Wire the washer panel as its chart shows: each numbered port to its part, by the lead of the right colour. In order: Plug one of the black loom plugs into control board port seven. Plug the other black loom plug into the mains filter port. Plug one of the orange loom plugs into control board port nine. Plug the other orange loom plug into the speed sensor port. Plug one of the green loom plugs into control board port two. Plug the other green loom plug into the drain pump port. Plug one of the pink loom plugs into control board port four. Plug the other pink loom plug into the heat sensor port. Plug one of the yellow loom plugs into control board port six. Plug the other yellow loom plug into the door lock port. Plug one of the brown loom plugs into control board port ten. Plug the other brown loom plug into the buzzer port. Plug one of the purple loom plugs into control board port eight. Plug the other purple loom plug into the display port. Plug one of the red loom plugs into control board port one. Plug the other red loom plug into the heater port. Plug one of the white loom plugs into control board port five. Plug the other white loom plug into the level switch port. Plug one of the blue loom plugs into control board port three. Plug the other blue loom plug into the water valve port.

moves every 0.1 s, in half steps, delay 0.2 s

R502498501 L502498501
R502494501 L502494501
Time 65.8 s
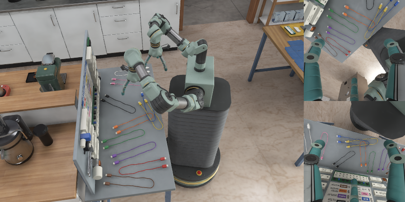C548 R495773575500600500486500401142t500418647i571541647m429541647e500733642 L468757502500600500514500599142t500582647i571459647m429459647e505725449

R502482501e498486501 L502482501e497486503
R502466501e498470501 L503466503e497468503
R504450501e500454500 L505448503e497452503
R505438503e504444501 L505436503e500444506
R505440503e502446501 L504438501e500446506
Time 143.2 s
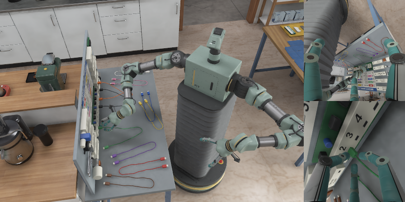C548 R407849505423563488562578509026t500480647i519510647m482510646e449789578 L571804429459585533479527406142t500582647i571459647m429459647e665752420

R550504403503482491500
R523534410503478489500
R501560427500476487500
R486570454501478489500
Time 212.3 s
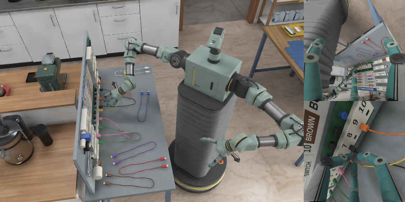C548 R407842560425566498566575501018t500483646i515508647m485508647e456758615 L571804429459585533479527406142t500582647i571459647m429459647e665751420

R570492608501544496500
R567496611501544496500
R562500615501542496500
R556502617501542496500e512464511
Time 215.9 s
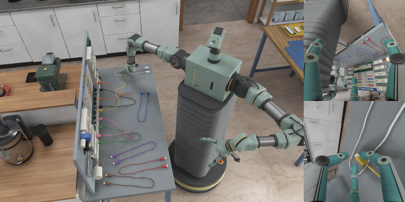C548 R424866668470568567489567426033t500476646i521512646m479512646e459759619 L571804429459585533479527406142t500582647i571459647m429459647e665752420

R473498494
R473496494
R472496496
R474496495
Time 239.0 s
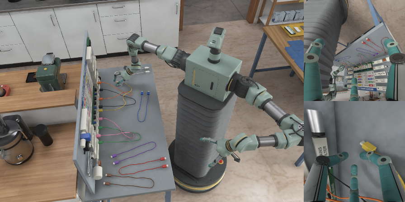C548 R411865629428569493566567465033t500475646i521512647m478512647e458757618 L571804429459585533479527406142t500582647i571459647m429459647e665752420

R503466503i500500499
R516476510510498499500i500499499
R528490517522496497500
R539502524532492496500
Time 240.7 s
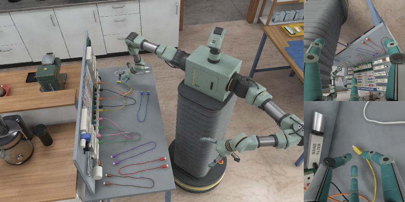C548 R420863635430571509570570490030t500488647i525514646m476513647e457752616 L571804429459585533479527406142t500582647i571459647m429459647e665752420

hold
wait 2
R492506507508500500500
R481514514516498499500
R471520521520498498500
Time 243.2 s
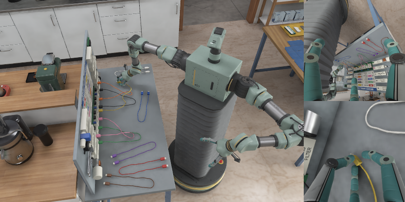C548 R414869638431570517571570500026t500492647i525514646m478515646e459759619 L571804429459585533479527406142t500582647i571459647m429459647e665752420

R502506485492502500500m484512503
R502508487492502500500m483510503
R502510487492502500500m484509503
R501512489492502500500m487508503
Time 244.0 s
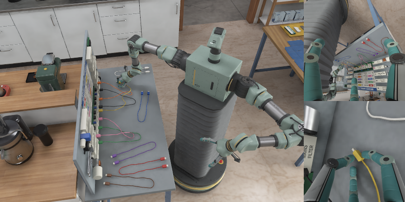C548 R414870634430570512570571491028t500492647i525513646m473511646e459760619 L571804429459585533479527406142t500582647i571459647m429459647e665752420

R501512498i498507502m500517503
Ri498509502m498518503
Ri498512501m496519503
Ri498513501m493520503
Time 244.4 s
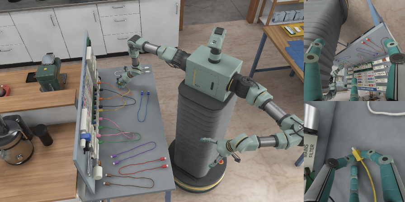C548 R413870633429570511569571490025t500492647i525512647m478512646e459760619 L571804429459585534479527406142t500582647i571459647m429459647e665752420

hold
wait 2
R507504502
R505492503
R506482505505506496500
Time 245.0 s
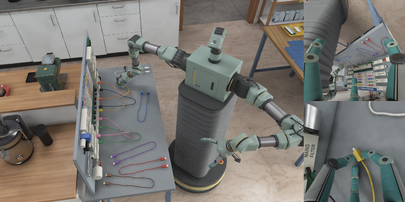C548 R413870633429570511569572491025t500492647i524514647m478514646e459760619 L572804429459585534479527406142t500582647i571459647m429459647e665752420

R504478505513512496500i504495499m497495499
R504480505522518496500i506487498m497487497
R499484504525520494500i503490499m500484497
R499488504525520492500i500498500m501495499
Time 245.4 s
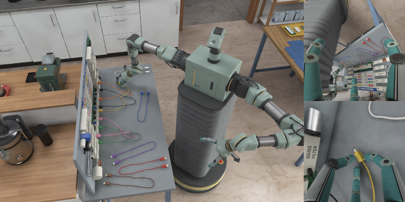C548 R413867634431571517570571491032t500492647i524519647m474520648e457755617 L571804429459585533479527406142t500582647i571459647m429459647e665752420

R501492504517512495500m502503501
R502494501510506497500i499502500
Rm501503501
hold
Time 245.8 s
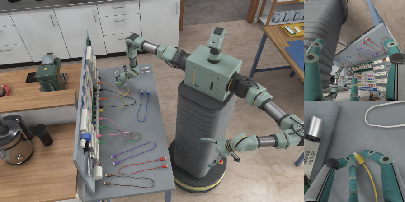C548 R413866635436569533572569493027t500492647i525513647m475512646e457755616 L571804429459585533479527406142t500582647i571459647m429459647e665751420

hold
Rt500512492m500501500
hold
hold
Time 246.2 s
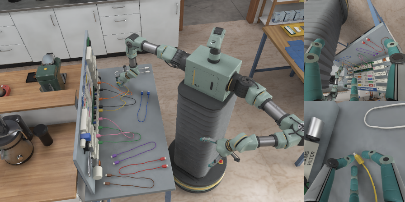C548 R413866635437569534572569493026t500494646i525514646m475514647e457755616 L571804429459585533479527406142t500582647i571459647m429459647e665751420

hold
hold
hold
hold
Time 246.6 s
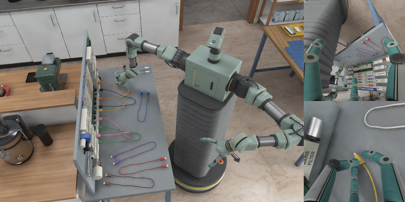C548 R413866635437569534572569493025t500504639i525514646m475514647e457755616 L571804429459585533479527406142t500582647i571459647m429459647e665752420

Rt500502497
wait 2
Rt500499499m505497500
Rt500499499
Rt500499498
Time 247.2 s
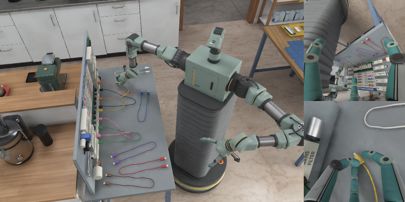C548 R413866635437569534572569493025t500506636i525514646m476514647e457755616 L571804429459585533479527406142t500582647i571459647m429459647e665752420

hold
Rt500500499
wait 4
R501498502502504493500
R499500504502508485500t500500501
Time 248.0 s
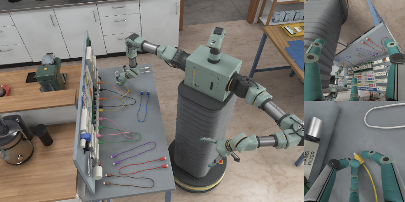C548 R413866635437569534572569493022t500505634i525514646m480511647e457755616 L571804429459585533479527406142t500582647i571459647m429459647e665752420

R497500503502512480500
R499500504501512477500t500499501
R497500505501516470500t500499501
R495502510502518464500t500499502
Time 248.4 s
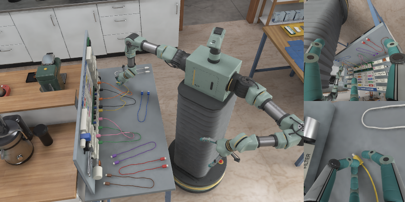C548 R413866635446575539578561490022t500505635i525514646m480511647e456753615 L571804429459585533479527406142t500582647i571459647m429459647e665752420

R494502508501520462500t500500501
R495504506497518463500t500501498
R497506503496512472500
R501510502
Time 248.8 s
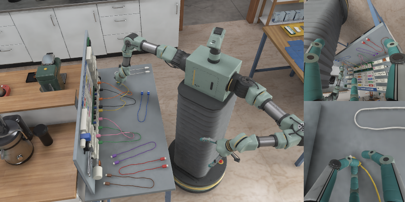C548 R412867637469584544588543480021t500504636i525514646m480511647e455752612 L571804429459585533479527406142t500582647i571459647m429459647e665752420

R504512501t500501498
R504510501
hold
R504502501t500500499
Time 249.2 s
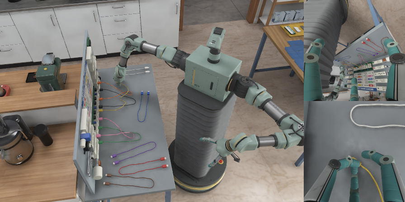C548 R412870637476587544590537478022t500505633i525514646m481511647e455755614 L571804429459585533479527406142t500582647i571459647m429459647e665752420

Rt500499498m499502500
Rt500497499m498503500
Rt500498499m497505501
Rt500500501m495506502
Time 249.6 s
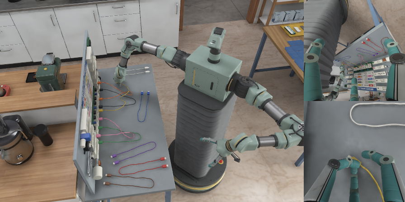C548 R412870637476587544590537478020t500505631i525514646m482510646e455755614 L571804429459585533479527406142t500582647i571459647m429459647e665752420

Rt500500503i497499500m497504503
R502492501t500475514i496498500m497502501
R502480501m497502501
R506476500500500508500t500471512i498499500m497502501
R513476500500500521500t500487504m499500500
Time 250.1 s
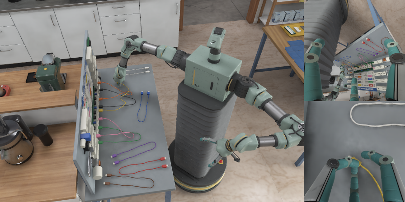C548 R412870637476587544590537478021t500494639i522513647m480512647e455754613 L571804429459585533479527406142t500582647i571459647m429459647e665752420

R518480497499500530500t500497501
R517486495497498532500
R515490495496498528500t500501500
R513494496495496526500
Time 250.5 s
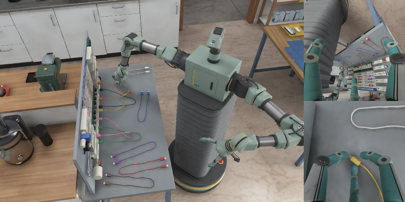C548 R413866637465583543585547478033t500475647i521512646m479512647e454749612 L571804429459585533479527406142t500582647i571459647m429459647e665752420

R511494497495496525500
R511496497495496525500
R511494497495496525500
R514496498493496525500
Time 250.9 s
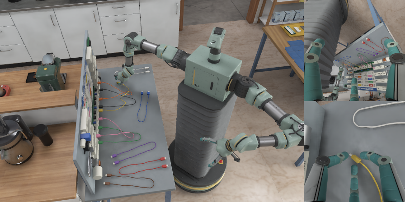C548 R415865636451577540577560478033t500476647i521512646m479512647e455750614 L571804429459585533479527406142t500582647i571459647m429459647e665752420

R514494498493496525500
R512496498493494525500
R512496498493494525500
R512496498492494523500
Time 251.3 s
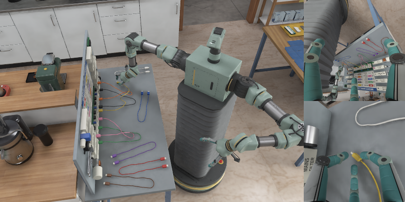C548 R416865635439571536568570477033t500476647i521512646m479512647e457753616 L571804429459585533479527406142t500582647i571459647m429459647e665752420

R512496498494494521500
R508496500496496514500
hold
hold
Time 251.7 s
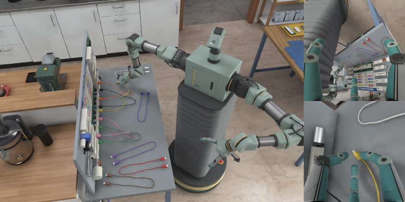C548 R418864634429563531558578477033t500476647i521512646m479512647e458757617 L571804429459585533479527406142t500582647i571459647m429459647e665752420

hold
R487504506501496502500
R476514511
R478524511500496500500
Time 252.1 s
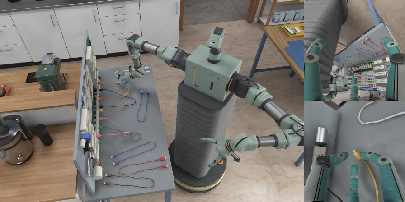C548 R417864634427562530557579477033t500476647i521512646m479512647e458758618 L571804429459585533479527406142t500582647i571459647m429459647e665752420

R490528507500498500500
R499524502
R502520501
hold
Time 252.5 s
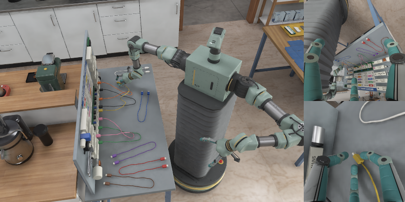C548 R414869636427562528558579478033t500476647i521512646m479512647e460763619 L571804429459585533479527406142t500582647i571459647m429459647e665752420

hold
hold
Rm501502500
Ri500502501
Ri491496501m509496501
